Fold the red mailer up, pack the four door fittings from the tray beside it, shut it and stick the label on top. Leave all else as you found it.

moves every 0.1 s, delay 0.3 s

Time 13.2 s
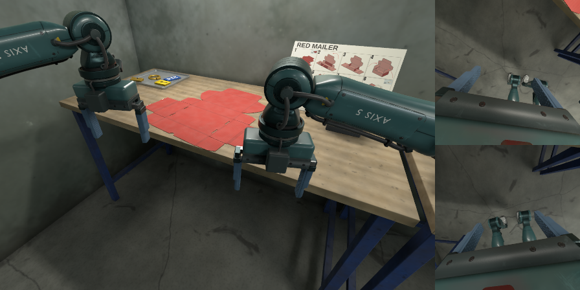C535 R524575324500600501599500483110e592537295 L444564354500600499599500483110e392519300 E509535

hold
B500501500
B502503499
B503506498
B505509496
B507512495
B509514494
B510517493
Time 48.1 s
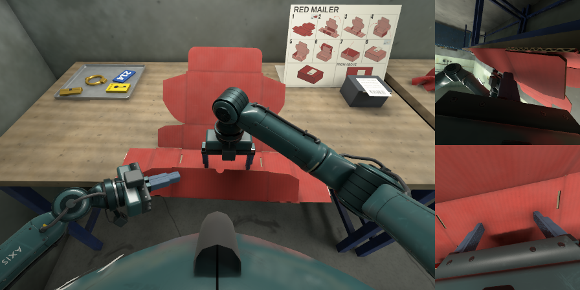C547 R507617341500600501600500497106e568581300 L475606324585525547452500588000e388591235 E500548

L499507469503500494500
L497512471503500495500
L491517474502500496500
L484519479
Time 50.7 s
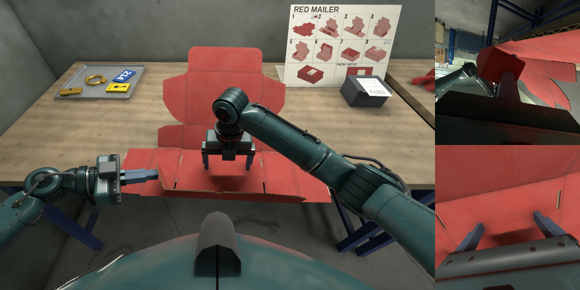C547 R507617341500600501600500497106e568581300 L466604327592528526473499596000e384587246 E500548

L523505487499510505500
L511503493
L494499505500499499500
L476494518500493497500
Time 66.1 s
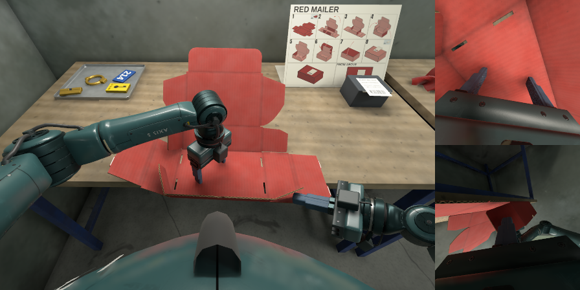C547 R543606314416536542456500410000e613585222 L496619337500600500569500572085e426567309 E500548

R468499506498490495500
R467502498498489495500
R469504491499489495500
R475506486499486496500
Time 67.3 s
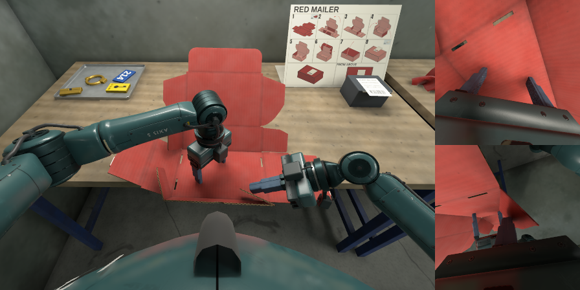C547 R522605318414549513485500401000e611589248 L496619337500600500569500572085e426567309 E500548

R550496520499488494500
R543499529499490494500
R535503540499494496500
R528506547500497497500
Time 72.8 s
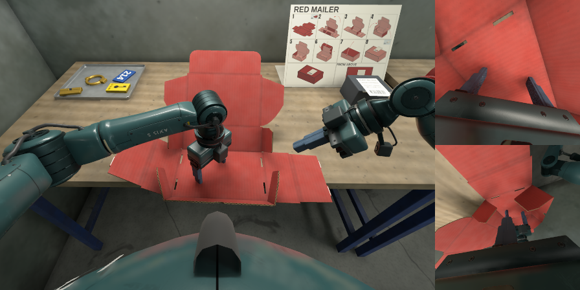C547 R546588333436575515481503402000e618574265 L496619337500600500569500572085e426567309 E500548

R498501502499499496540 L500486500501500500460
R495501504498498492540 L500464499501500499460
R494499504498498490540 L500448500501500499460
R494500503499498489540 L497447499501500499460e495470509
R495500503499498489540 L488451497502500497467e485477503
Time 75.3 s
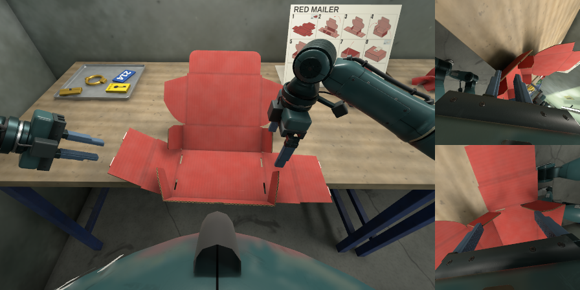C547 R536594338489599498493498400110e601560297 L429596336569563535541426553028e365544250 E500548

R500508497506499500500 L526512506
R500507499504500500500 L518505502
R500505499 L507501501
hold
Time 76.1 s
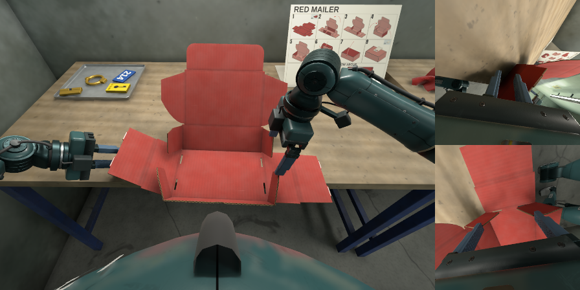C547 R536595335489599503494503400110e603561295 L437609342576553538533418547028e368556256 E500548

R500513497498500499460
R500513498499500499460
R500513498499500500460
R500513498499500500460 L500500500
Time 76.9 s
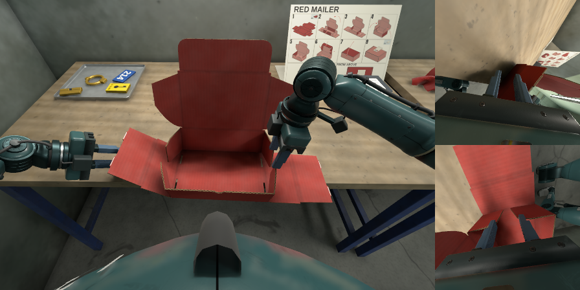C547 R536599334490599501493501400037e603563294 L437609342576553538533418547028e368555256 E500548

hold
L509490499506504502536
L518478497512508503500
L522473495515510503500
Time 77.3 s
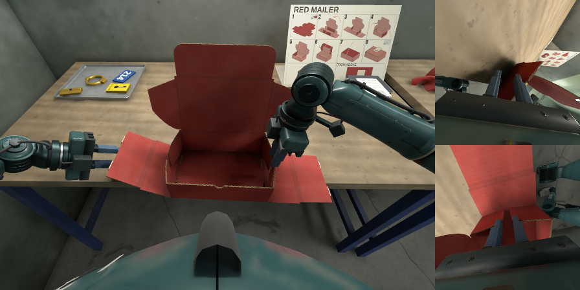C547 R536601334489599502493501400023e603564294 L437609342576553538533418547028e368555256 E500548

L522474495515510503500
L524478499514509505500
L528483502513508507500
L530487502512508508500e504502515
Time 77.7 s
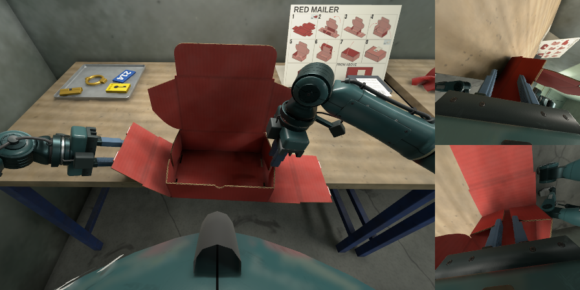C547 R536601334489599502493501400022e603564294 L444601341578549538541413528054e368554255 E500548

L531488502512507508500
L531490502510506508500
L531493501506504508500
L530499500503502511500
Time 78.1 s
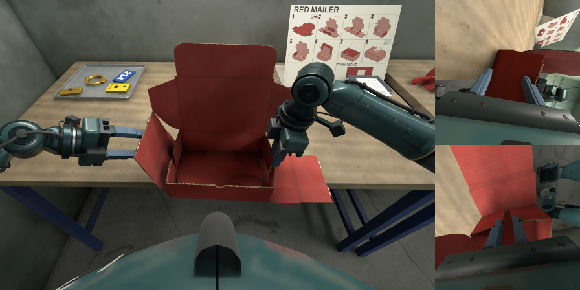C547 R536601334490599502493501400022e603564294 L456593341578550538552415506064e369555261 E500548

L528504500501501514500
L522509500501500517500
L515511501501499518500
L510512503501499518500
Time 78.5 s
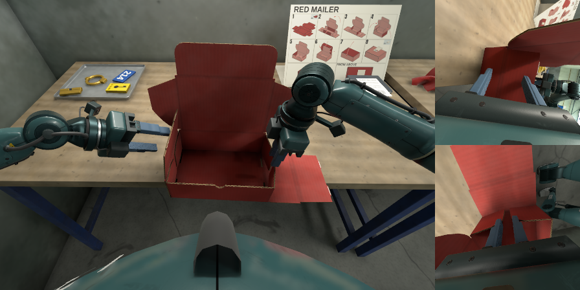C547 R536601334490599502493501400022e603564294 L469591341572558538564423496064e374558271 E500548

L507513505501500519500
L505513506501500519500
L503514507500499519500
L501513508500499519500
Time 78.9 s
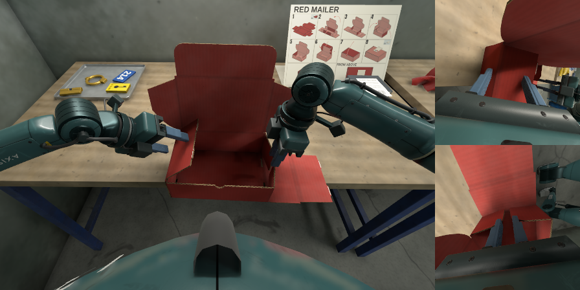C547 R536601334490599502493501400022e603564294 L475595341555574540581442494064e382560283 E500548

L500513508500499519500
L498513508501499519500
L498514508501500519500
L501518506501500516500
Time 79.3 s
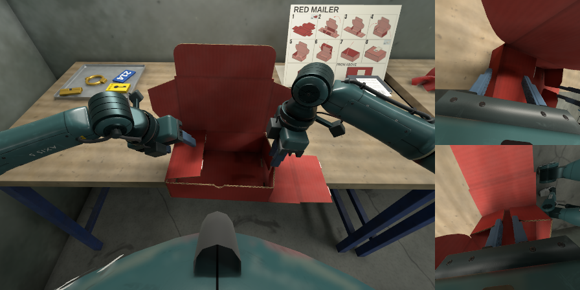C547 R536601334490599502493501400022e603564294 L477600343532585541594467494064e391561293 E500548

L504520503500499511500
L503515501500499506500
L501507500
hold
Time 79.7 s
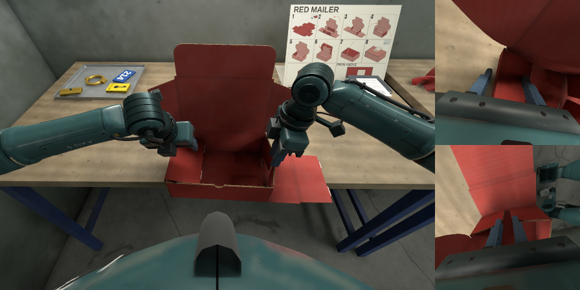C547 R536601334489599502493501400022e603564294 L477606346510590543599491494064e400561300 E500548

hold
L496507500499501500460
L491511501499501500460
R500509498 L489512501500500500460
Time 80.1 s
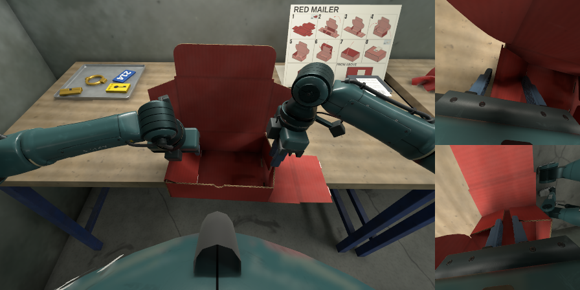C547 R536601334489599502493501400022e603564294 L477609346507590543600495494064e401562300 E500548

L489510502500499500460
L491508502500500501460
L493506502500500501465
L493505501
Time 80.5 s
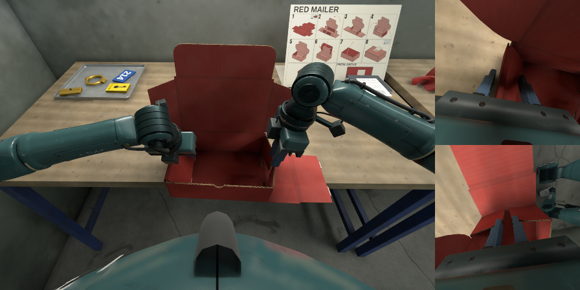C547 R536601334489599502493501400022e603564294 L474613346508590543600494494040e398563298 E500548

hold
L495505501
hold
L497504501
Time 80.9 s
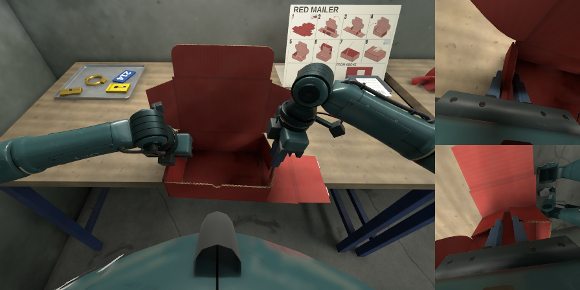C547 R536601334489599502493501400022e603564294 L472613346509590543600493494019e397563297 E500548

L497503501
hold
hold
L499502501
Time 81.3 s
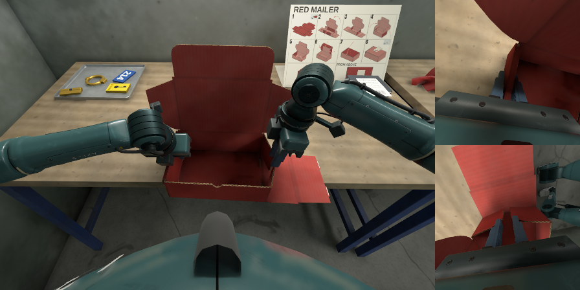C547 R536601334490599502493501400022e603564294 L472613346508590543600494494012e397563297 E500548

L499500501499500501500
L499499501499500502500
L499498501499499502500
L499498501
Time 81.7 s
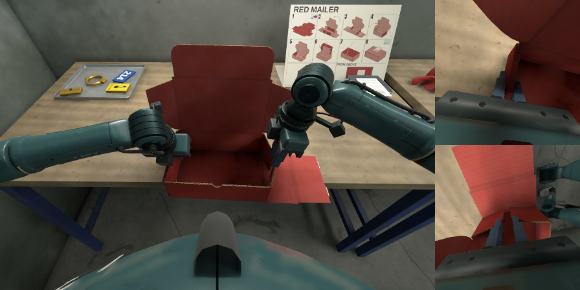C547 R536601334490599502493501400022e603564294 L472613346507590543600496494011e397562297 E500548

hold
hold
R499502499 L499500501499499499507
R499496499 L499501501
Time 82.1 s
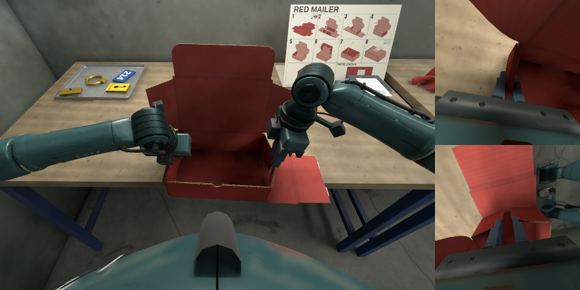C547 R536601334490599502493501400022e603564293 L471613346504590543600499493009e398562298 E500548

R499490499 L499506500
R500486499 L500512500
R500491500 L500516499500500501500
R500498501 L500520499499500501507
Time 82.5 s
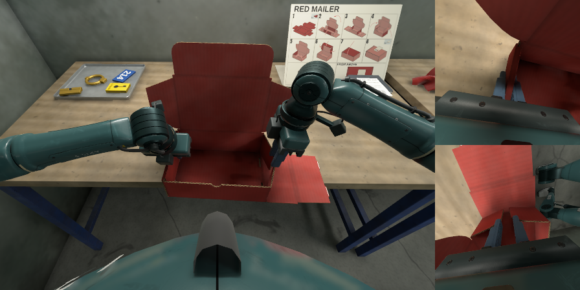C547 R536599334490599501493500400024e603563294 L471613346504590543600498494010e398562297 E500548

L500520499498500501500
L501517500
hold
hold
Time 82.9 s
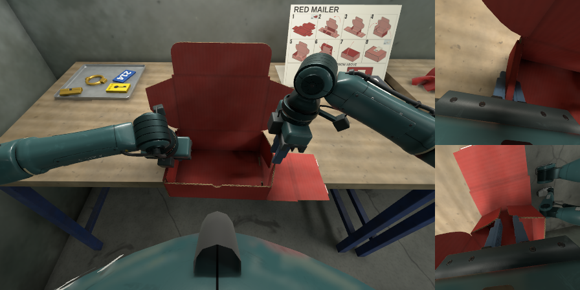C547 R536596334490599501493500400024e603562295 L471616347503590543600500494010e398563298 E500548

hold
hold
hold
hold
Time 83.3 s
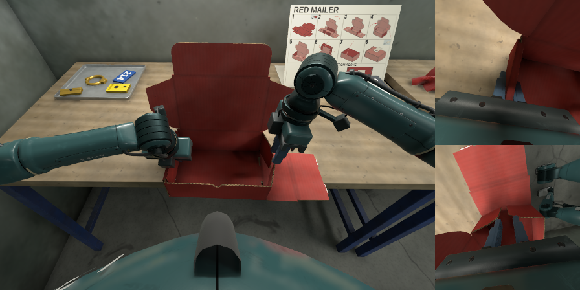C547 R536596334490599501493500400024e603562295 L471616347503591542600500494010e398563298 E500548

L499514500500500502516
L498515501501500504500
L496515501501501506500
L495514501501500507500
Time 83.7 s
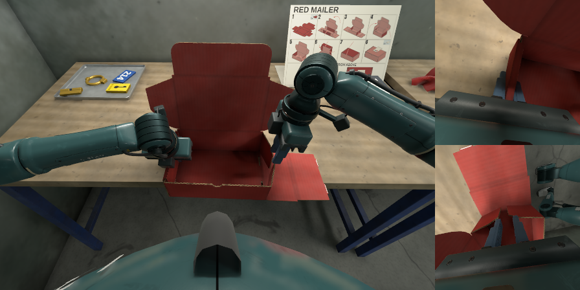C547 R536596334490599501493500400024e603562295 L471617346502591542600501495011e399563298 E500548

hold
hold
hold
hold
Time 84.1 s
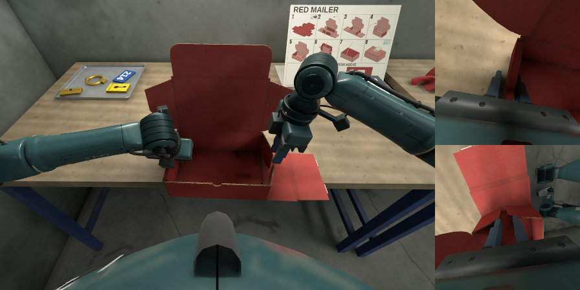C547 R536596334490599501493500400024e603562295 L470617346496591541600507494026e400563300 E500548

L501506501502500496500
L503499501502500492500
L502497501
L501498501502500498500
hold
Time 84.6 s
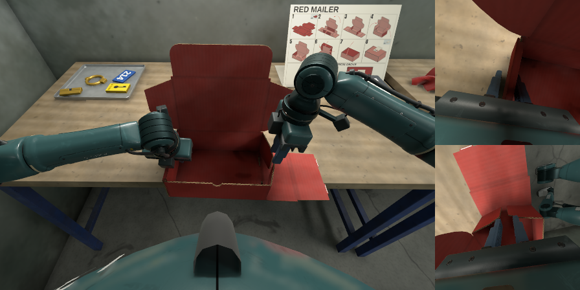C547 R536596333490599501493500400024e603562294 L470616346501591541600502494026e399563298 E500548

hold
hold
hold
L500501500
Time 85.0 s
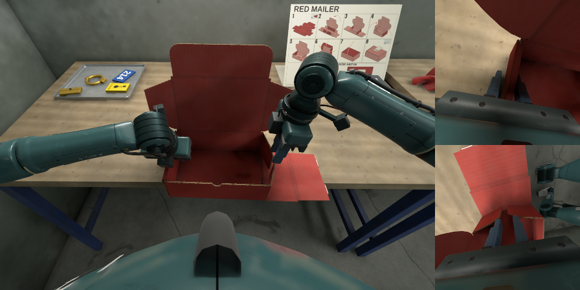C547 R536596334490599501493500400024e603562294 L471616346503591542600500494026e398563298 E500548

hold
L500501500
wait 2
R509491502504500505540 L500500500500500500474
R519483505508500509500
R524486507510500512500
R522495508511500514500e534495463 L500500500
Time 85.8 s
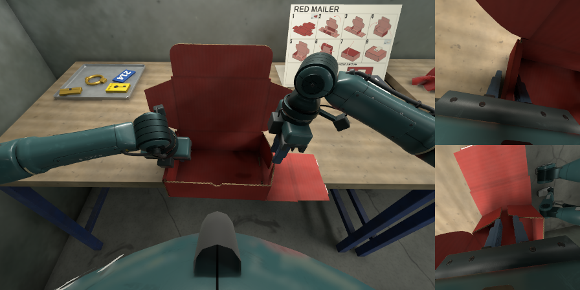C547 R537595334487599503493502400025e605562293 L471616346503591542600500494022e398563297 E500548

R522498508512500515500
R522499508512500515500
R522499508511500515500
R522498508512500515500
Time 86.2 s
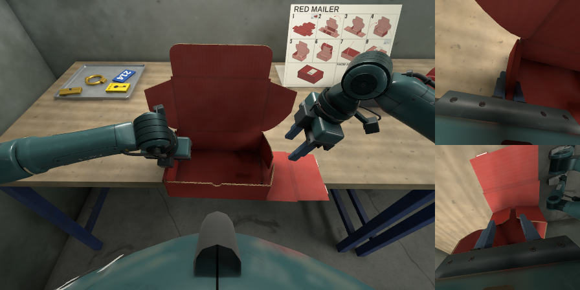C547 R547591337468593519491517402061e618559278 L471616346503591542600500494009e398563297 E500548

R522497508512500515500
R522497507512500515500
R522497508512500515500
R523497508512500515500
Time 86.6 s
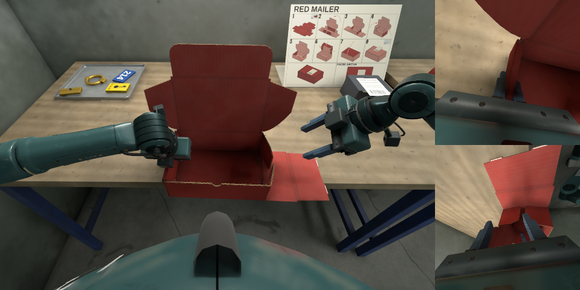C547 R556590340449579534486532406064e628555261 L471616346503591542600500494009e398563297 E500548

R523497507512500515500
R523497506512501514500
R522498505512501514500
R521499502512500514500
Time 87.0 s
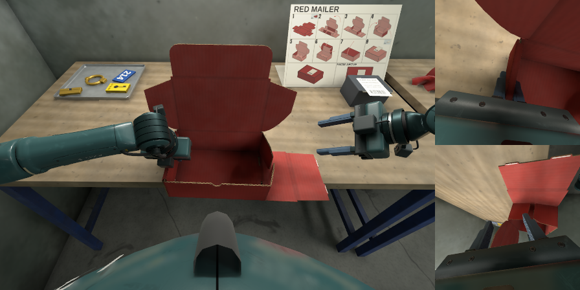C547 R566589343433559546478544413064e632548249 L471616346503591542600500494009e398563297 E500548

R516501498511500512500
R510503494509500509500
R506503492508499508500e498516488
R504505488508499507500e496526481
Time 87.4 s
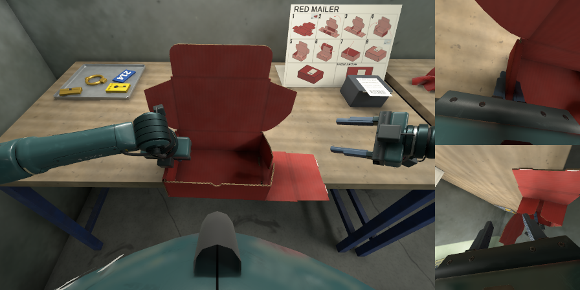C547 R575589344425536555468553421064e633546244 L471616346503591542600500494009e398563297 E500548

R500512478507500505500e494528473
R496514472506500503500e491529467
R492516466506499502500e485535461
R488520460506499501500e478538454
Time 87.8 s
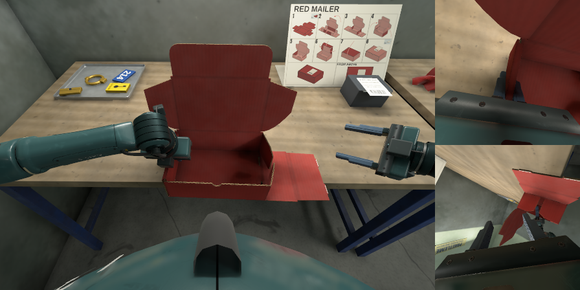C547 R576591338422522558463558428064e631554236 L471616346503591542600500494009e398563297 E500548

R485523455506499501500e470539450
R484523454506500500500e463537449
R484524455506500500500e463527453
R484524455506499500500
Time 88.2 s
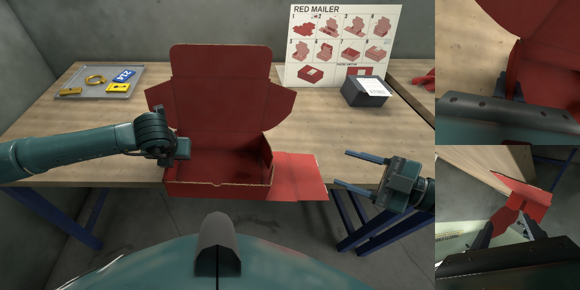C547 R572600321421516559463564433064e622570217 L471616346503591542600500494009e398563297 E500548

R483528459505499500500
R483536468504499500500
R483543483503499500500
R484548499
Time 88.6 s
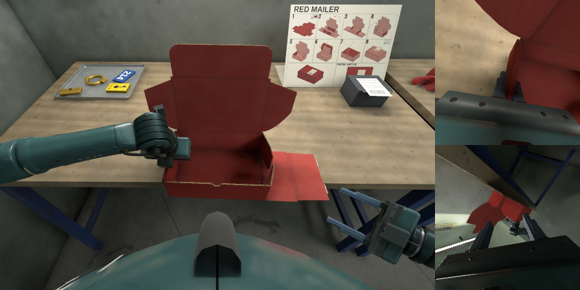C547 R564611303421511560463569438064e607579199 L471616346503591542600500494009e398563297 E500548

R488541506
R494522505
hold
hold
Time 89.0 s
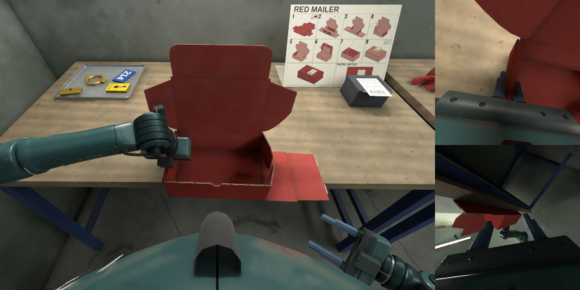C547 R558629300420508560463571440064e597589200 L471616346503591542600500494009e398563297 E500548

R501500500500500500500
hold
hold
hold
hold
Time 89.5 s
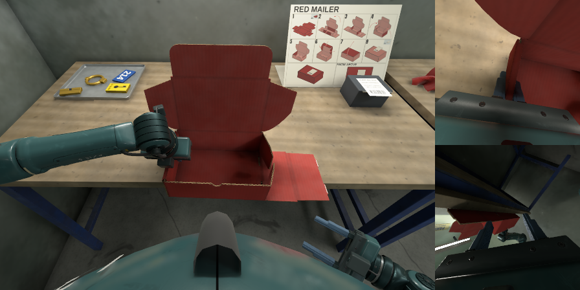C547 R558631300420509559463571440064e597590201 L471616346503591542600500494009e398563297 E500548

R500499499
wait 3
R501500514
R501499528e508508522
R502496531501499498500
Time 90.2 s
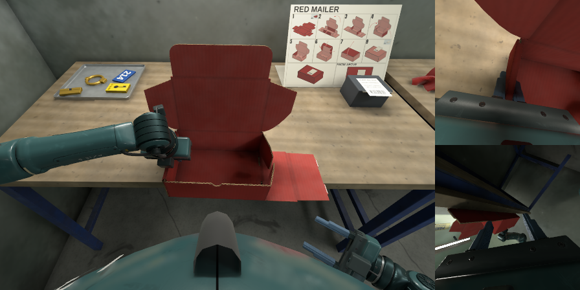C547 R558630300420509559463571440064e597589201 L471616346503591542600500494009e398563297 E500548

R503493525502498494500
R504487515505497489500
R505481506507496486500
R504479502508495485500
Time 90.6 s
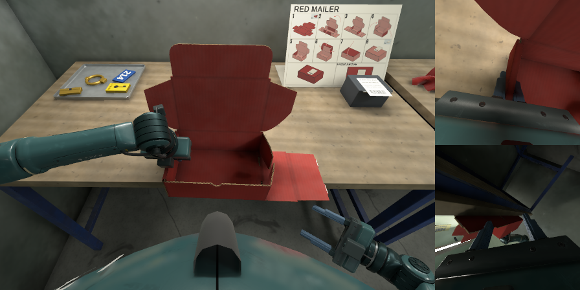C547 R558629310420510559465573441064e601592210 L471616346503591542600500494009e398563297 E500548

R501479503509495484500
R499479505509494485500
R498479506509493485500
R497480507509493485500 L500500500
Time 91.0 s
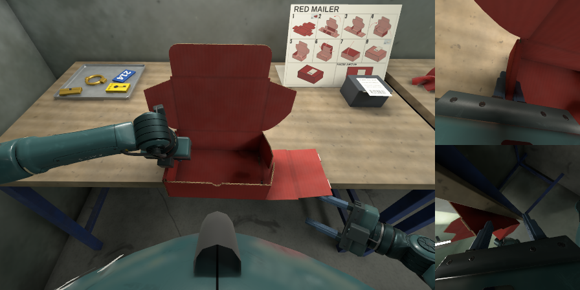C547 R560622313419521555485583447064e609585211 L471616346503591542600500494009e398563297 E500548

R496481506509494485500
R496480508509494486500e519480515
R495480512509493486500
R492480521509492487500
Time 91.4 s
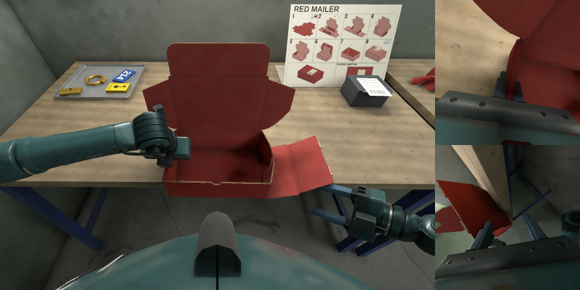C547 R559613316420532551510590458064e616578215 L470616346504591542600499495009e398563297 E500548

R489480529509493488500
R487481531509494489500
R485483529509494489500
R483485526509494490500
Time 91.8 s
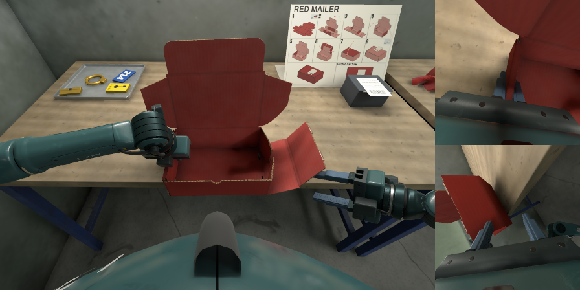C547 R557605322423542548532590472064e624571227 L470616346504591542600498496010e398563297 E500548

R481487523509495492500
R477490520506496494500
R473491518504497494500
R472491516503498495500
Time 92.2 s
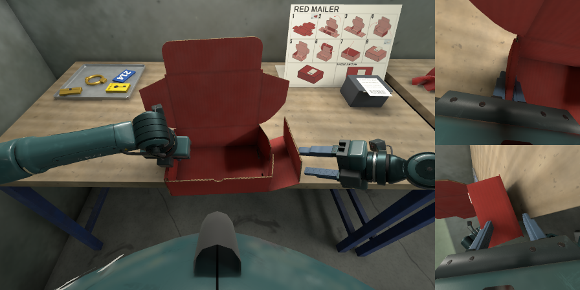C547 R551598334426548547548587488064e624572242 L470616346502591542600500496009e398563297 E500548

R471493514502498495500
R471495509501498490500
R473498504500499485500
R478501502500500482500
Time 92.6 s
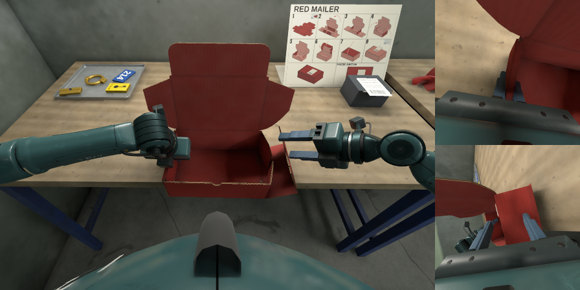C547 R540594341428551547556583495064e619577255 L470616346502590543600500495009e398563297 E500548

R483506501499500482500
R487510501499500482500
R490513500499500482500
R492515500498500482500
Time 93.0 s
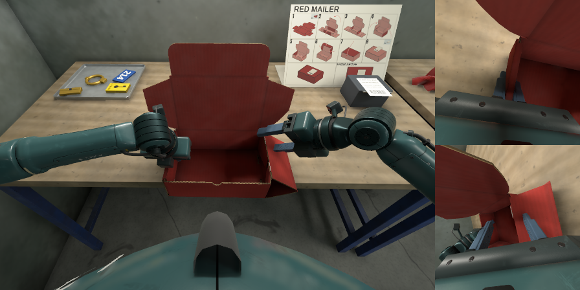C547 R530593344442567546574567496064e612579269 L470616346502590543600501495009e398563298 E500548

R493517500498500483500
R494520500498499483500
R496523500497499483500
R498526500496499483500
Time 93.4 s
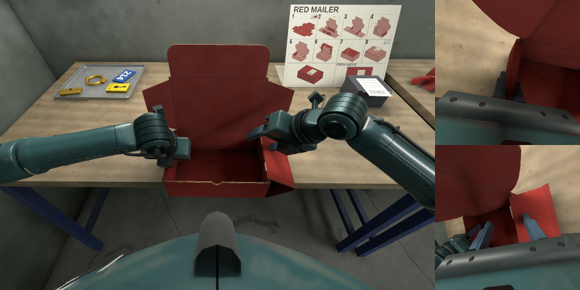C547 R527595344463581546590544495064e604579281 L470616346501590543600501495009e398563298 E500548

R499530500496499484500
R497535500496499488500
R493539500496499492500
R491537500496498498500
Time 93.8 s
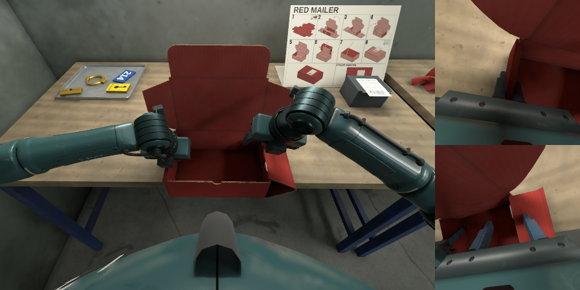C547 R527598345488588546598516494064e596577291 L470616347502590543600500495009e398563298 E500548

R500502503499500501500 L500502502499500500500
R500501503499500503509
hold
L500501500
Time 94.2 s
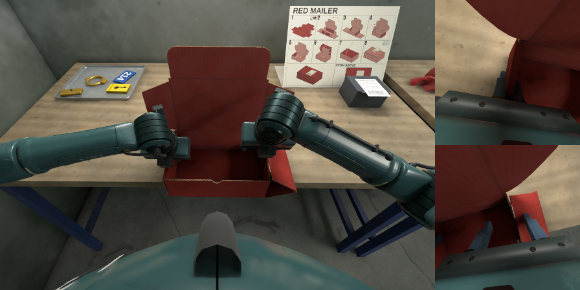C547 R528601345506589546600498492066e591577295 L470616347501590543600501496009e398563298 E500548

hold
R500500499
R501493498 L500501500
R503485498
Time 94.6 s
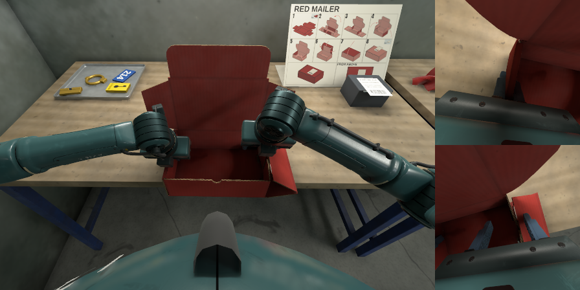C547 R528600345503589546600501492066e592577293 L470616347502590543600500496009e398563298 E500548

R504481499
R504481499
R503481499e505486506
R503484499e508481507
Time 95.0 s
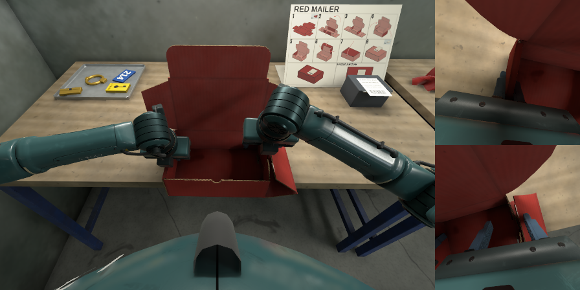C547 R529596344502589546600501492066e592575294 L470616347501590543600501496009e398563298 E500548

R503489500e508483505 L500501500500500500500
R502494500e505489503
Re503494502
hold
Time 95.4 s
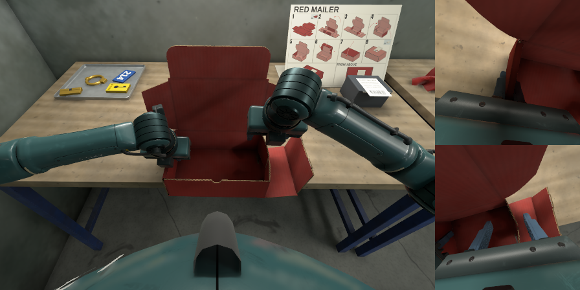C547 R530589344502589546600502492066e595569297 L470616347501590543600500496009e398563297 E500548

hold
hold
R508499501501500508497
R517498501502500515497
